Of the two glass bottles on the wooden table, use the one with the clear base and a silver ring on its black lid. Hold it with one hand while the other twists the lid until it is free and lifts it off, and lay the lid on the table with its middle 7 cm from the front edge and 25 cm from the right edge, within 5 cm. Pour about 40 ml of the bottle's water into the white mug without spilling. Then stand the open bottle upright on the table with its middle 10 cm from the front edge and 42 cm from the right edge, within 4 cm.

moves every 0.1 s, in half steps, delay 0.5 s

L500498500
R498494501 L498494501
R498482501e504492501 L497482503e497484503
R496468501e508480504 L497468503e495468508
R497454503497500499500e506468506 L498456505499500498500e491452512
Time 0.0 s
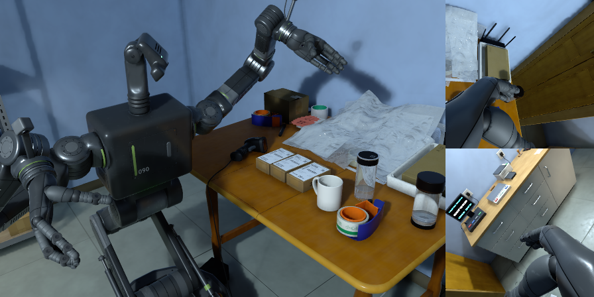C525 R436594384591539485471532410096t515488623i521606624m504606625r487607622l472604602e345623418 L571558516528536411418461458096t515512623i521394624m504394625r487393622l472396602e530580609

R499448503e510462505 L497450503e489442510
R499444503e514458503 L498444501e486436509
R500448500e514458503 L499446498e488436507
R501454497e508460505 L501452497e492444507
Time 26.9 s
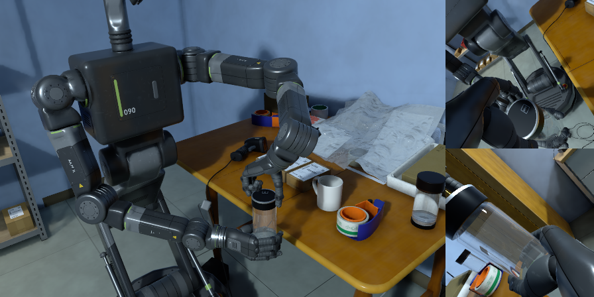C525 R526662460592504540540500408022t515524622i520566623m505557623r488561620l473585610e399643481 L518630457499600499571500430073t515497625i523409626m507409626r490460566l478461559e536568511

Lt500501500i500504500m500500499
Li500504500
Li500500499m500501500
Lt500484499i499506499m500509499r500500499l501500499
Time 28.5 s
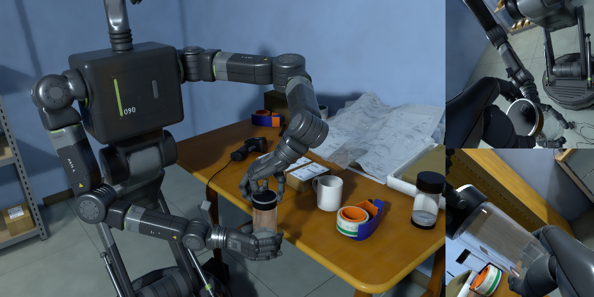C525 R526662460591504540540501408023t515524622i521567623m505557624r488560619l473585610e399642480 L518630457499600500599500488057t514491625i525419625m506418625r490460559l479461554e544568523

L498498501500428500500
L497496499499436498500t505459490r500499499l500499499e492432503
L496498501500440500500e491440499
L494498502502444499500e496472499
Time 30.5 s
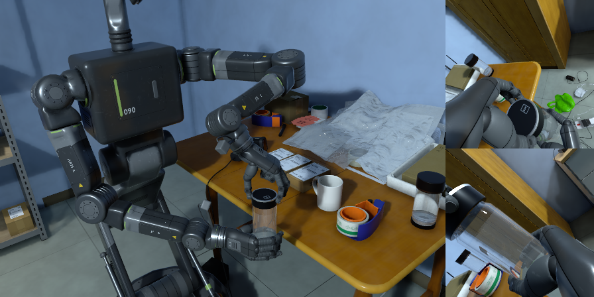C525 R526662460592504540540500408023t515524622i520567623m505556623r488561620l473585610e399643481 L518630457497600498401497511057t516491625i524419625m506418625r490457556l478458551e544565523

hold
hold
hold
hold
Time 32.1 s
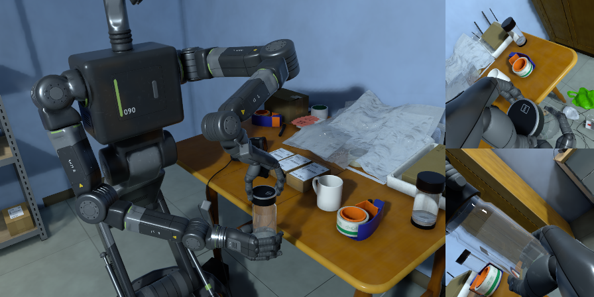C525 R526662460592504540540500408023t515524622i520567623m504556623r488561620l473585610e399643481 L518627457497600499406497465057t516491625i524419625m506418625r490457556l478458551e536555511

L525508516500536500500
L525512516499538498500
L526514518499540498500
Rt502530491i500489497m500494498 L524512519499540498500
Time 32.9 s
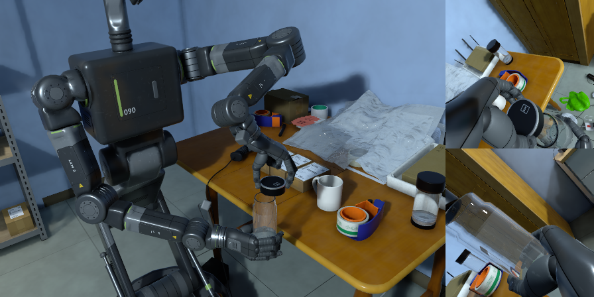C525 R526662460592504540540500408023t516524622i520567623m504556623r488560620l473585610e399643481 L525624461498600499400498498057t516491625i524419625m506418625r490457556l478458551e542549522

L524520519501540497500
L526524518499538498500
L528528518499538498500
L526532518500538500500
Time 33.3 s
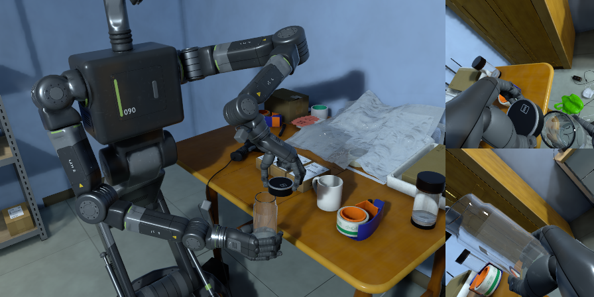C525 R526662460592504540540500408022t515524622i520566623m504557624r488560620l473585610e399643481 L531627465498600500403498526057t516491625i524419625m506418625r490457556l478458551e547550532

L526538518500540500500
L528542518497540499500
L528542520497538499500t501459490i497521496m500522494
L528540520499538498500e503530554
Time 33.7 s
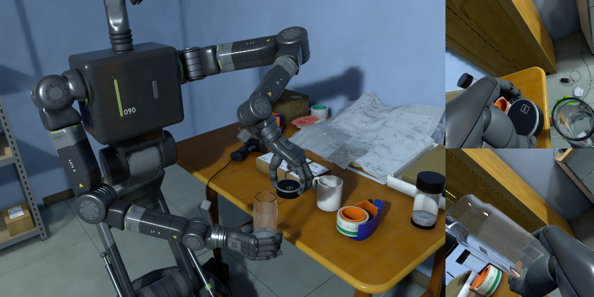C525 R526662460592504540540500408022t514524622i520566623m504557624r488560620l473585610e399643481 L536631468499600501414499551057t516491625i524419625m506418625r490457556l478458551e551553544

L528542520499540498500e502532552
L528542518499538498500e500524542
L526544520500538500500e499520532
L526540518500538500500e498518524
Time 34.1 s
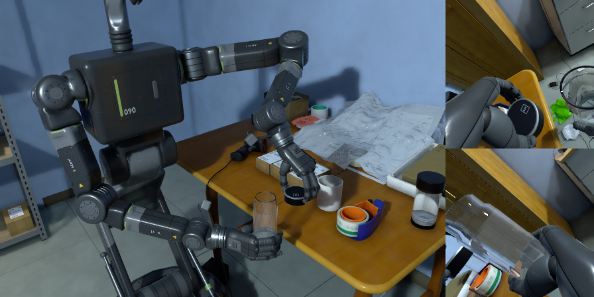C525 R526662460592504540540500408022t514524622i520566623m504557624r488560620l473585610e399643481 L542640472499600501432499573057t516491625i524419625m506418625r490457556l478458551e553557555

L526544518500536500500e498524518
L525548516499532498500e499522509
L523554515499524498500e500520494
L517556511499516498500e500526487
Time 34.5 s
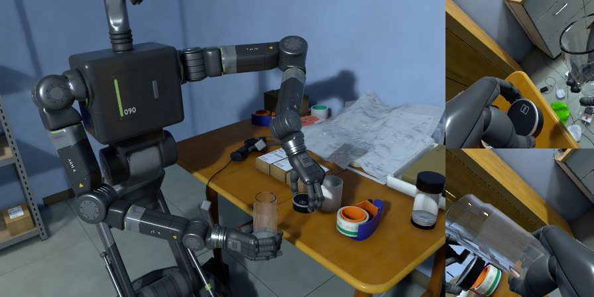C525 R526662460592504540540500408022t514524622i520566623m504557624r488560620l473585610e399643481 L549649476500600501454499589057t514491625i523419625m506418625r490457556l478458551e553563564

L511556507e498534494
L508554505t504459490e497538492
L506538504500500500500
L503522503
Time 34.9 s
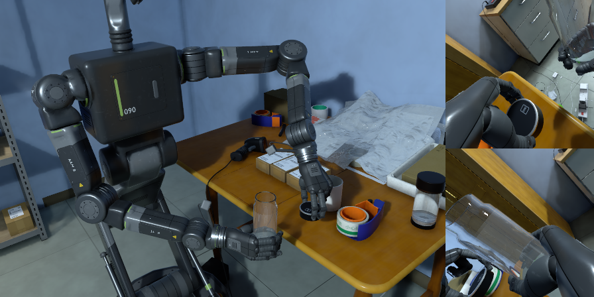C525 R526662460592504540540500408022t514524622i520566623m504557624r488560620l473585610e399643481 L554659479501600501477499597057t514491625i523419625m506418625r490457556l478458551e553567568

L499508503
hold
hold
hold
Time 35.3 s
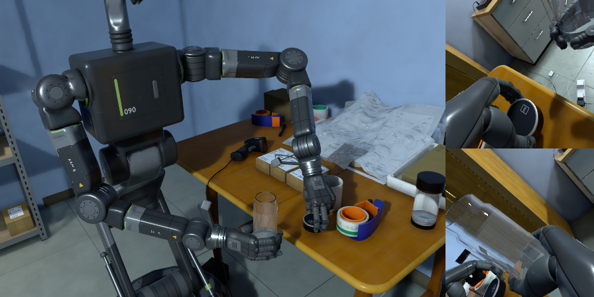C525 R526662460592504540540500408022t514524622i520566623m504557624r488560620l473585610e399643481 L557671481501600501482499598058t514491625i523419625m506418625r490457556l478458551e553573566

hold
hold
L499496498
hold
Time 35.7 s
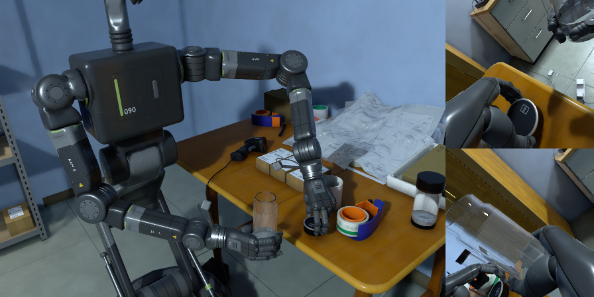C525 R526662460592504540540500408022t514524622i520566623m504557624r488560620l473585610e399643481 L557673481501600501482499598058t514491625i523419625m506418625r490457556l478458551e553575565

hold
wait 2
L496502499
L496506499
L498508501t505459490
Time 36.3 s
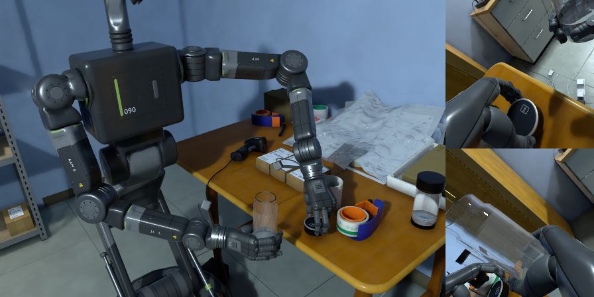C525 R526662460592504540540500408022t514524622i520566623m504557624r488560620l473585610e399643481 L558673481501600501482499598058t514491625i523419625m506418625r490457556l478458551e553575565

L498506501
L498508501
L498508501
L498496501
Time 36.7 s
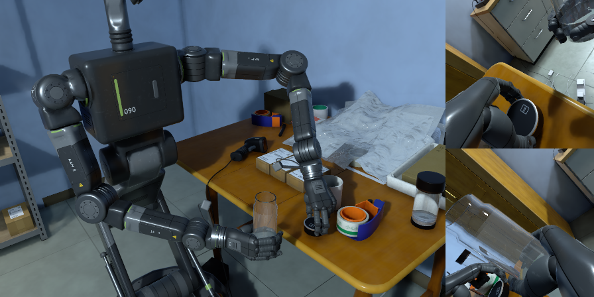C525 R526662460592504540540500408022t514524622i520566623m504557624r488560620l473585610e399643481 L557673481501600501482499598058t514491625i523419625m506418625r490457556l478458551e553575564

hold
Rt504530491m501493497
hold
hold
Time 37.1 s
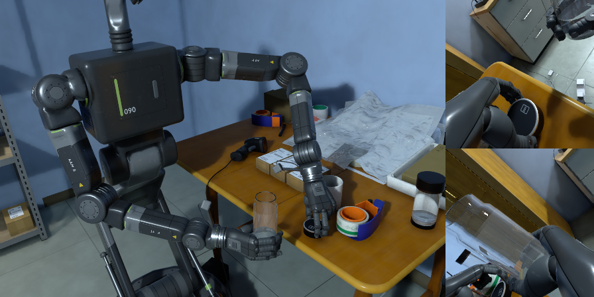C525 R526662460592504540540500408022t514524622i520566623m504557624r488560620l473585610e399643481 L557675481501600501482500598058t516492625i523419625m506419625r490457556l478458551e552576564

hold
Lt501470495i499515498m500515496
L498498501t500491500i500504500m500505500
Lt500501500i500499500m500499500
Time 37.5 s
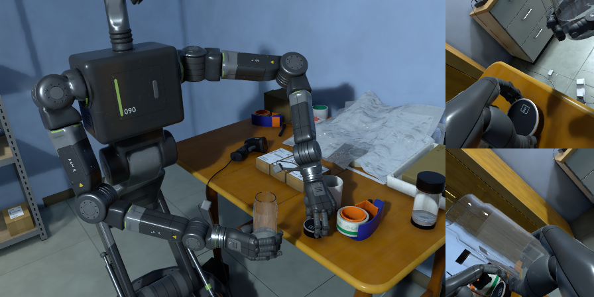C525 R526662460592504540540500408022t515524622i520566623m504556623r488560620l473585610e399643481 L557675481501600501482499598058t516491625i523419625m506419625r490457556l478458551e552576564

Lt500501500i499498500m500499500
Lt500501500i499498500m500498500
Lt500501500i500498500m500498500
Lt500505500i500494500m500494500r500501502l500501501
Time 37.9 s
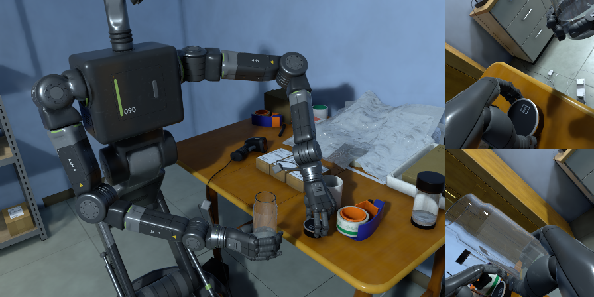C525 R526662460592504540540500408022t515524622i520566623m504556623r488560620l473585610e399643481 L557675481501600501482499598058t516492625i524419625m506419625r490457556l478458551e552576564

Lt500508500i500489500m500489500r500501504l500501503
Lt499505500i500492500m500492500r500502507l500501504
Lr500501506l501503504
L498496501l501502504
L498490501t500499500r500500502l501501504
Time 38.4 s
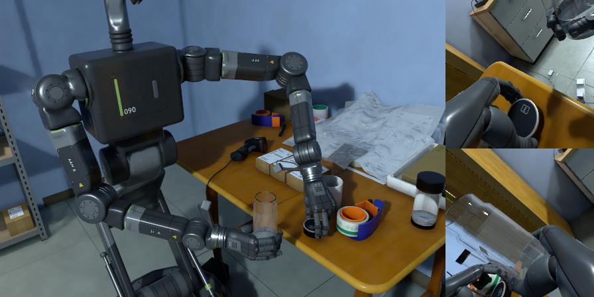C525 R526662460592504540540500408022t515524622i520566623m504556623r488560620l473585610e399643481 L557675481501600501482499598064t516495625i523416625m506416625r490457556l478458551e552576564

L496480501r500500502
L496464499r500500502
L497450497499500503500l500500501
L500440494495498508500e502468516
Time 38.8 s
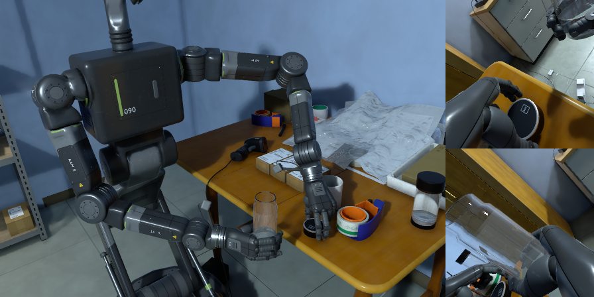C525 R526662460592504540540500408022t515524622i520566623m504556623r488560620l473585610e399643481 L557675481501600501482499598080t515502625i523407625m506406625r490460562l478460555e552576564

L499440492493496515500e500476523
L499446485489494523500e499488520
R498498501 L500454481487494530500e498508518
L503456478485492535500e496526518
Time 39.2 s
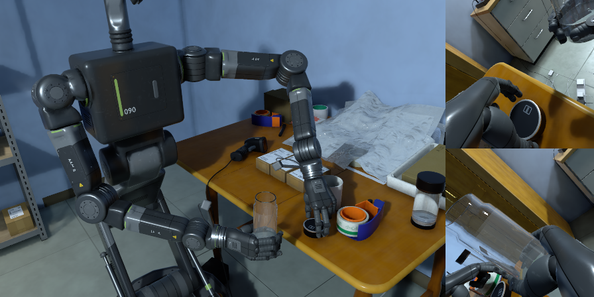C525 R526662460592504540540500408022t515524622i520566623m504556623r488560620l473585610e399643481 L557671481501600501482499598079t515501625i523406625m506406625r490460565l479461559e553574565

L501456474483490542500e494536519
L502452471480488545500e494538513
L500454470479488548500e494538506
L495456474477488549500
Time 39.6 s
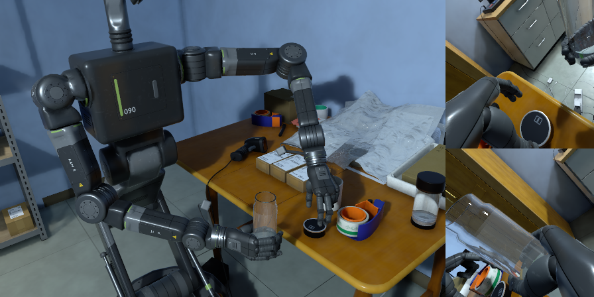C525 R526662460592504540540500408022t515524622i520566623m504556623r488560620l473585610e399642480 L557660479491600496479502598079t515501625i523406625m506406625r490460566l479461559e553569569

L487462477477488549500
L477472485479486548500e487552511
L465482491479486548500e482560519
L455492499479488548500e475564526
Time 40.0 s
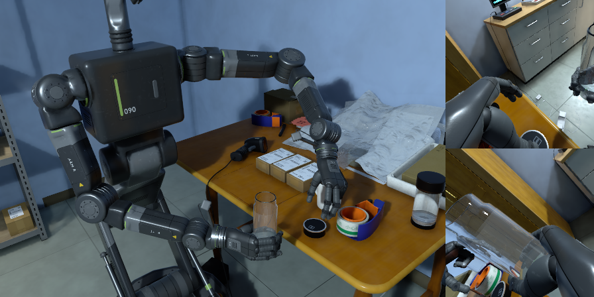C525 R526662460592504540540500408022t515524622i520566623m504556623r488560620l473585610e399643481 L557651473465592484471506596079t515501625i523406625m506406625r490460566l479461559e552575572

L448498502479488548500e472566527
L446500505479488548500e466568529
L444500503479488548500e459572528
L446500505480488545500e454574525
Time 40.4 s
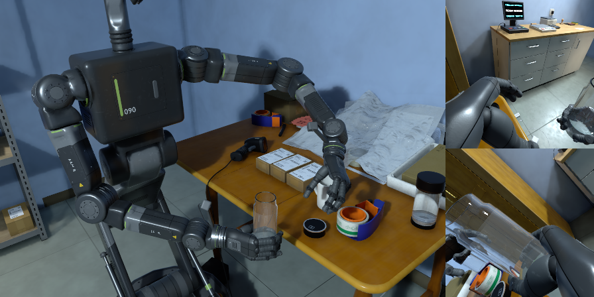C525 R526662460592504540540500408022t515524622i520566623m504556623r488560620l473585610e399643481 L555643468439572467461509591079t515501625i523406625m506406625r490460566l479461559e550583573

L450500503482490538500e451572522
L461502504486492531500e455562516
L473500501491494522500e467544510
L485498501496498512500e481522505
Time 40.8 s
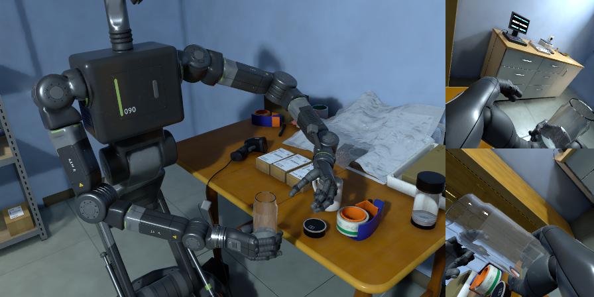C525 R526662460592504540540500408022t515524622i520566623m504556623r488560620l473585610e399643480 L545642468423543453450506586079t515501625i523406625m506406625r490460566l479461559e545596579

Le492510501
L497498499
L497500499500500500500
hold
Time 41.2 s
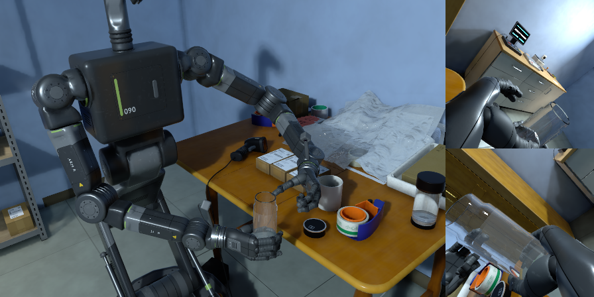C525 R526662460592504540540500408022t515524622i520566623m504556623r488560620l473585610e399643480 L535641468419514443443502582079t515501625i523406625m506406625r490460566l479461559e535610583

hold
Lt500501500i500498500m500499500r500501502
Lt500505500i499493500m499496500r500502515l501502506
Lt500509499i498493500m498491500r498490540l500498529
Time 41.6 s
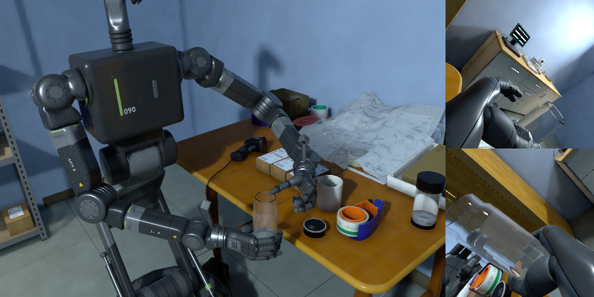C525 R526662460592504540540500408022t515524622i520566623m504556623r488560620l473585610e399643481 L534641468419509442442500581079t515501625i523406625m506406625r490460566l479461559e533613584

Lt500509499i498494500m498490500r497455552l497472546
Lt500506499i499494499m499492500r496441537l493440535
Lr500450512l494442511
Lr501476500
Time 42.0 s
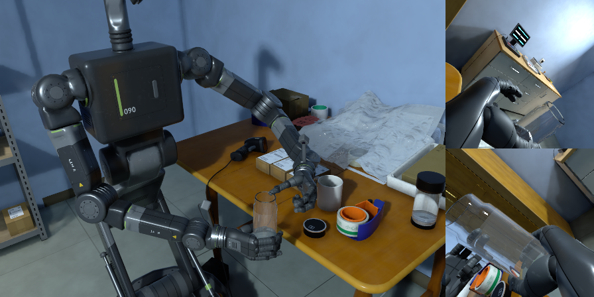C525 R526662460592504540540500408022t515524622i520566623m504556623r488560620l473585610e399643481 L534641468419509442442500581080t515501625i523406625m506406625r490460566l479461559e533613584

Lr501488498l499489496
L495498498t500497501i500504501m500503500r500501499l500515504
L488500491t500496501i500505501m500505500r500502499l500510504
L477502485t500495501i500503500r500503499l500497499
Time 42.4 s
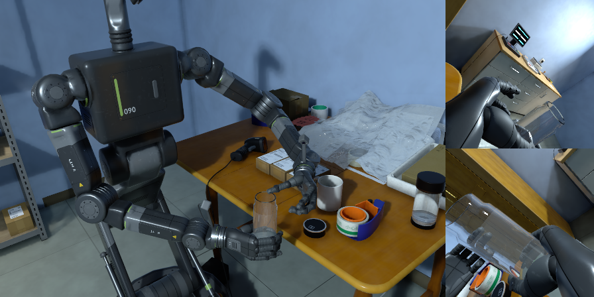C525 R526662460592504540540500408022t515524622i520566623m504556623r488560620l473585610e399643481 L533641468419509442442500581096t515511623i521396625m504395626r487421623l476432608e533613584

L458506473t500494501i500499499m500504500r500504500l500494499e481528488
L443508461t500495500i500497498m500504499r500505500l500503501e470542481
L437510455t500496500i500496498m500504500r500505500l500504502e464546477
L437508455t500496500i500491498m500505500r500505500l500502501e467542474
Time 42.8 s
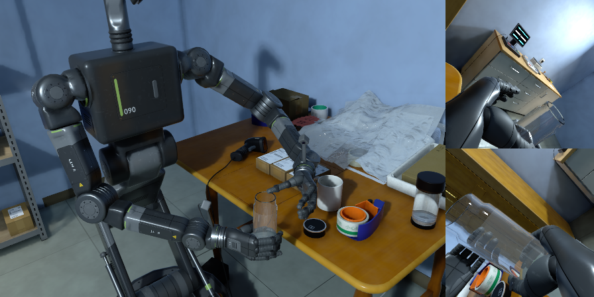C525 R526662460592504540540500408022t515524622i520566623m504556623r488560620l473585610e399643481 L533641468419509442442500581096t515511623i521397625m504394626r488396622l472403606e533613584

L441508460t500496500m500505500r500505500l500505501e468538476
L452506466t500496500m500505500r500505500e473530478
L466502476t500496500m500505500r500505500l500504501e481520483
L477500485t500496500m500505500r500505500l500506500e488512490
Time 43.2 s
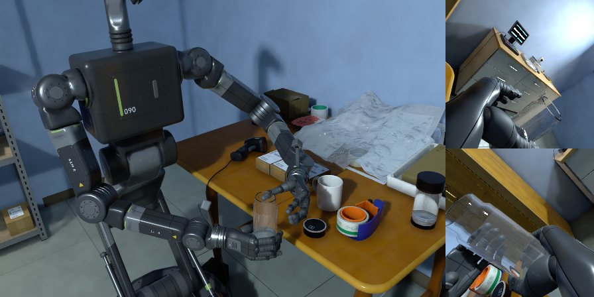C525 R526662460592504540540500408022t515524622i520566623m504556623r488560620l473585610e399643481 L526642463419509442442500581086t515504625i521405627m504401625r488402622l472406607e529618581

Lt500496500m500505500r500505500l500505500e494506496
L495498498t500496500m500505500r500505500l500499500
Rt503530491i501490498m500494498 Lt500496500m500505500r500505500l500496500
Lt500496500m500505500r500505500
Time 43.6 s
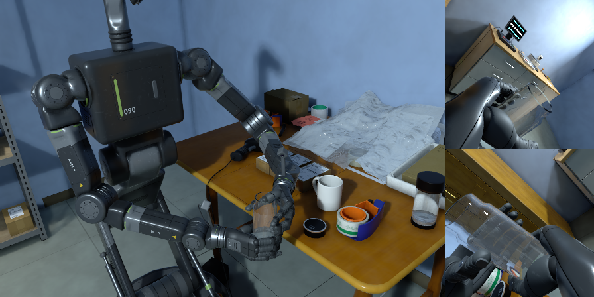C525 R526662460592504540540500408022t515524622i520566623m504556623r488560620l473585610e399643481 L515644455419508442442500581081t515499625i521399626m504407625r488409622l472412609e523626576

Lt500496500m499505500r500505500
Lt500497500m499505500r500505500
Lt500497500m500505500r500505500
Lt500497500m500505500r500505500
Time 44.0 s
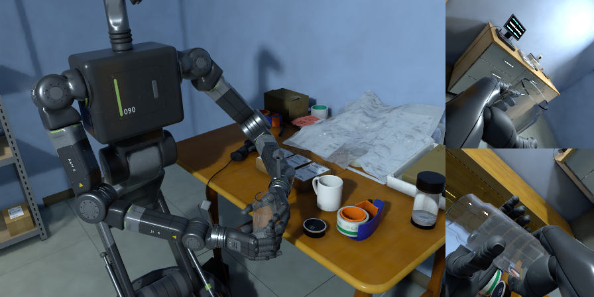C525 R526662460592504540540500408022t515524622i520566623m504556623r488560620l473585610e399643481 L512644453419509442442500581073t515494625i521398625m504413625r488415622l472416609e521628575

Lt500497500m500505500r500505500
Lt500497500m500505500r500505500
Lt500497500m500505500r500505500
Lt500497500m500505500r500505500
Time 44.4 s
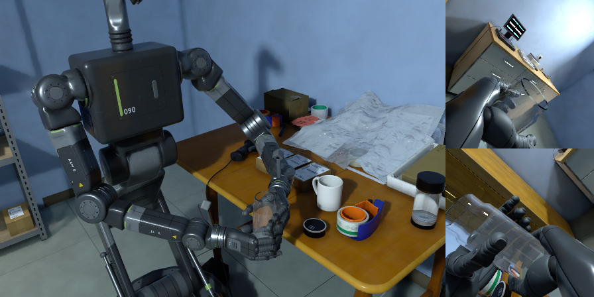C525 R526662460592504540540500408022t515524622i521566623m504556623r488560620l473585610e399643481 L512644453419509442442500581065t515489625i521398625m504420625r488422622l472413609e521628575

Lt500496500m500505500r500505500
Lm500505500r499500500
Lt500502500m500505500r500499500
Lm500505500
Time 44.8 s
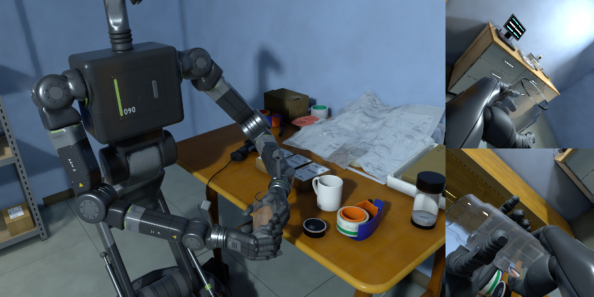C525 R526662460592504540540500408022t515524622i521566623m504556623r488560620l473585610e399643481 L512644453419509442442500581059t515486625i521398625m504426625r488428622l472413609e521628575

Lm500505500
Lm500505500
Lt500492499i500502501m500502499r500492500
Lt501476495i500511502m500505497l500501500
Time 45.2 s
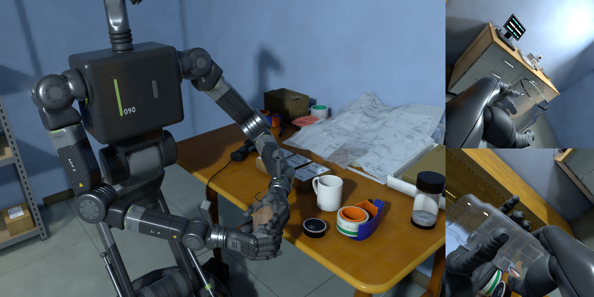C525 R526662460592504540540500408022t515524622i521566623m504556623r488560620l473585610e399643481 L512644453419509442442500581052t515483625i521398625m504433625r488431622l472413609e521628575

Lt503464489i499519503m501509495l500502500
Lt503468489i499517502m501512494l500503501
Lt502471490i500514501m501516494r500506499l500505501
Lt501473491
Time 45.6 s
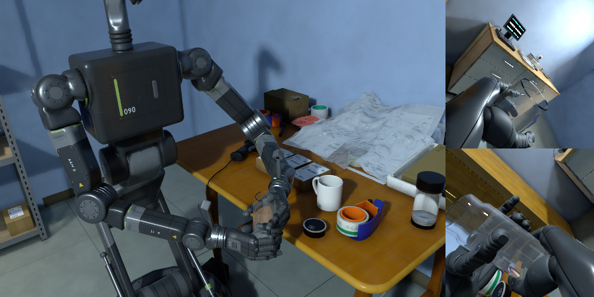C525 R526662460592504540540500408022t515524622i521566623m504556623r488560620l473585610e399643481 L512644453419509442442500581052t515485625i521398625m504438626r488430622l472413609e521628575

Li500510501r500506499
Li500507501r500497500
hold
hold
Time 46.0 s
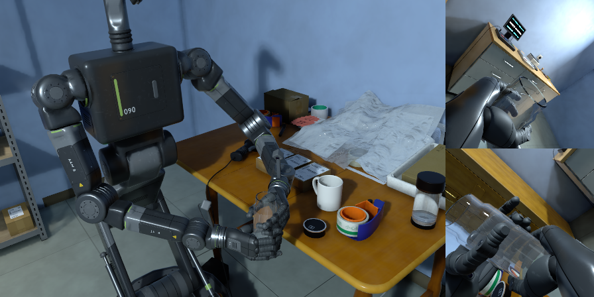C525 R526662460592504540540501408022t515524622i521566623m504556623r488560620l473585610e399643481 L512644453419509442442500581034t517472622i520409627m504438624r488422622l472414609e521628575

Lr500504500
hold
hold
L500500500t500471491m500514495r500496500l501503500
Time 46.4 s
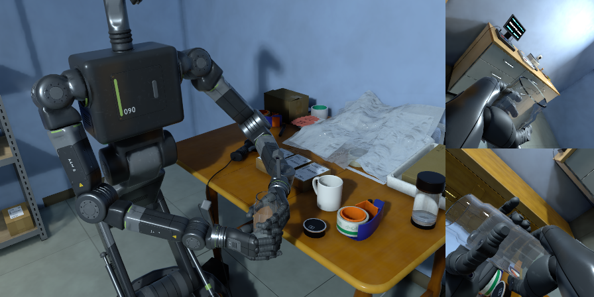C525 R526662460592504540540501408022t515524622i521566623m504556623r488560620l473585610e399643481 L512644453419509442442500581033t517474622i521412628m504439624r488428621l473416610e521628575

hold
L500500500503500501500
Lr500503500l500503500
hold
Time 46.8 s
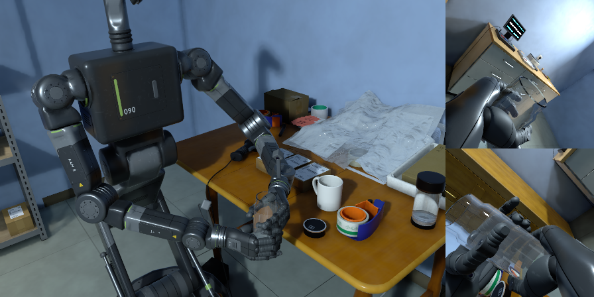C525 R526662460592504540540501408022t515524622i521566623m504556623r488560620l473585610e399643481 L512644453419508442442500581034t517474622i521411628m504439624r488428621l473416610e521628575

Rt501521495i500493499m501495499r500497499
Rt500506499i500498500m500499500r500499500 Lt500471491r500497500l500504500
Rt500499500i500501500m500501500r500501500l500501500
Rr500502500l501499500
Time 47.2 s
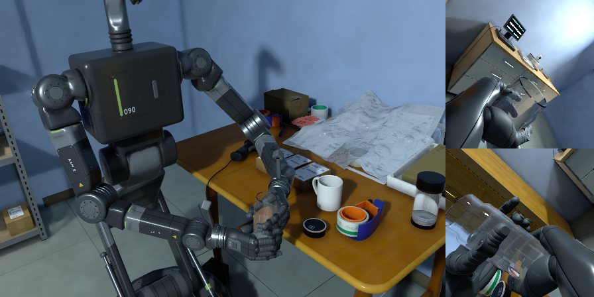C525 R526662460592504540540501408022t515524622i521566623m504556623r488560620l473585610e399643481 L512645453419508442442500581034t516474622i521411628m504439625r488425621l473417609e521628575

Rt501500500i500501500m500502500r500502500l501500500 L498498501i501508501r500503500l500504501
Rt501500500i500502500m500502500r500503500l500503500
Rt501496500i500507501m500509500r500509501l500505499
Rt500488501i500517502m500518501r500516502l500507498 Lt499471491r500497500l500503500
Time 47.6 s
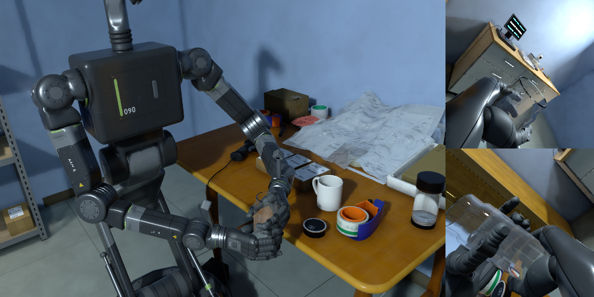C525 R526662460592504540540501408024t515523622i521567623m504557624r487560620l473585610e399643481 L512645453419508442442500581034t516474622i521411628m504439625r488427621l473418609e521628575

Rt500480501i500524501m500522501r500522502l499514494
Rt500479501i500526499m500524501r500518502l499513494
Rt500490500i500514499m500518500r500516500 Li500508501m501513495r500503500l500504501
Rt500499500i500501500r500509499l500504498
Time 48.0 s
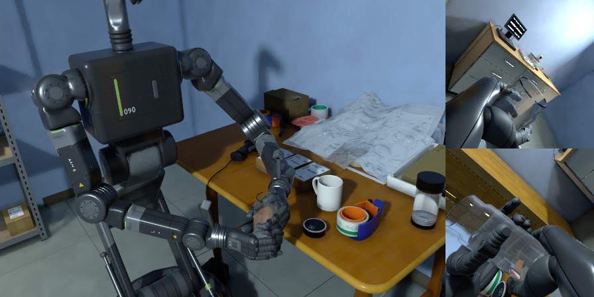C525 R526661460592504540540500408030t515519623i521569623m504559624r487562620l473587610e399643481 L512645453419508442442499581034t516474622i521411628m504439625r488427621l473419609e521628575

R496498499t500503500i500494501l500501499
R490498497l500499500 Lt501472491i500508501r500497500l501503500
R482498492l500498501 L500496500
R467498486l500498501 L504494505
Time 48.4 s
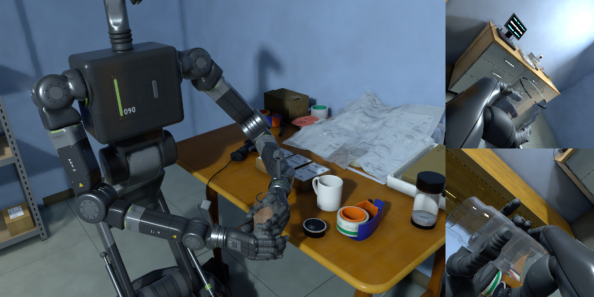C525 R526661460592504540540500408075t515499624i521595625m504584625r487586622l472601604e399643481 L512645453419508442442499581034t515474622i521411628m503439625r488425621l473419609e521628575

R452498479l500498501 L514490514r500503500l500504501
R437496474l500498502 L527482528499498498500r500505499
R430494470l500497502 L541472543499496498500r500503500
R428496471 L553462557500494500500r500497500l500503500
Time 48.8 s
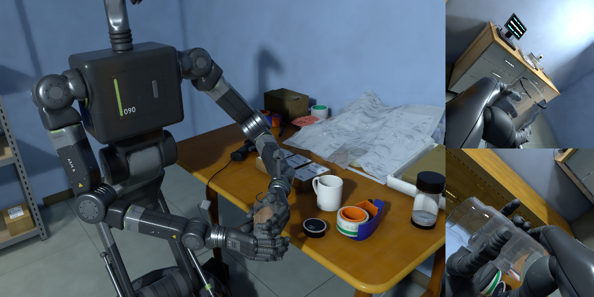C525 R525661460592504540540500408081t515499624i521595625m504594625r487594622l472603603e398643481 L512645453419508442442499581035t515474622i521410628m504439625r488427621l473418609e521628575

R428498473l501496502 L565454568500492500500e505472562
R430500477 L571452572500490500500e502470563
R431502480l500498501 L569452573503490501500t501472492i500508501r500503500l500504501e497472561
R434504481 L563458573506490504500e495466562
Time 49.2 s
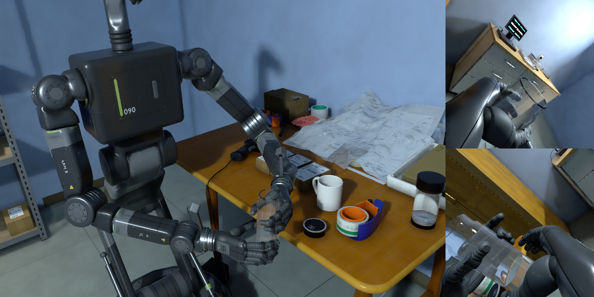C525 R517661456592505540540500408081t515499624i521595625m504594625r487595622l472600604e390644478 L515643456419508442441499581035t515474622i521410628m504439625r488428621l472418609e522626578

R434506483 L554468574510488509500e490468561
R441504485 L547480577514486514500i501508501m501512496r500497500l500503500e488462566
R451504488 L537490578518484519500e486456567
R467500491 L532496578522482524500e488442568
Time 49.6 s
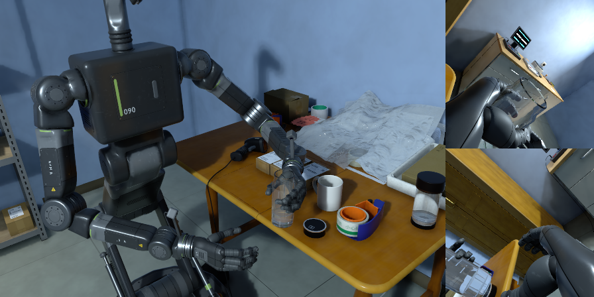C525 R502661451592505540540500408081t515499624i521595625m504594625r487595622l472596606e376643473 L528635469423508437437500578035t515474622i521410628m504439625r488425621l472419609e524621590

R479500495 L531498578525482527500r500503500l500504501e488438566
R490500497 L531500578525482527500e486440560
L529500579525482527500e486434556
L527500575524482525500t502472492r500497500l500503500e485436548
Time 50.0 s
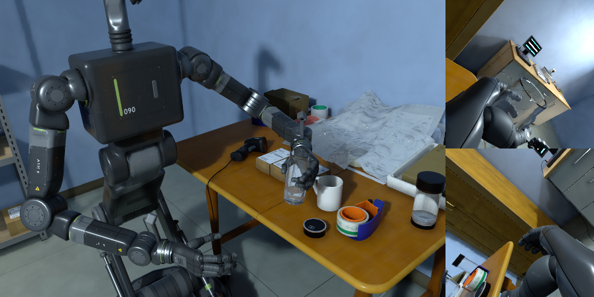C525 R489662448592505540540500408081t515499624i521595625m504594625r487595622l472596607e364640470 L540629484428508431430491571035t515475623i521410628m504439625r488428621l472419609e522614603

L527500573525482527500e479448542
L527504563523486528500e485460529
L524506549524488530500r500502500l500504501e495468517
L518512527524492530500i499507500r500505499e510470505
